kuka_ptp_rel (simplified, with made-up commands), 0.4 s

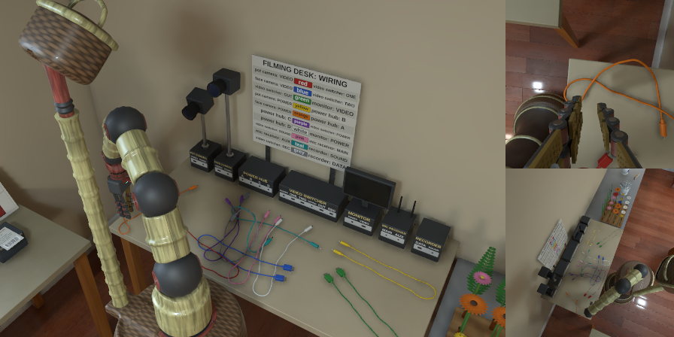R joints -59 24 35 81 0 40 -40, 342 528 944, 0 1 -100, 99 16 0, 23. Torso joints 294. Base. Camera -595 -626 2271, 66 41 -63, 52 -85 -1

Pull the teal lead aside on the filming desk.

PTP_REL {A1 6.75, A2 -5.54, A3 0.14, A4 4.46, A5 -0.55, A6 1.20, A7 -4.88}
